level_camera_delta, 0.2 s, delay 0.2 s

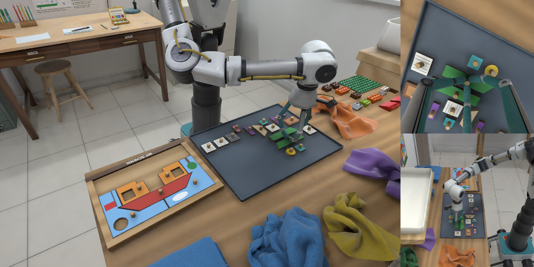R 315 543 630, 0 100 0, -91 0 -42, 7, tips 0 -9 198, 9 5 199, -9 5 199. Base. Camera 1288, -1 64 77, 100 1 0

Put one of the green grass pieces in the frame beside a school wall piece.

R498476500500500500498t500513495i482489491m518489492 B500500500
